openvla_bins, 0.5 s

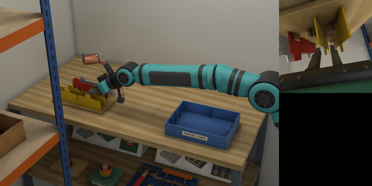R -207 -6 1832, -74 31 60, -45 44 -78, 27. Camera 944, -2 -88 -48

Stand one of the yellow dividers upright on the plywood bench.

128 128 128 128 128 128 0
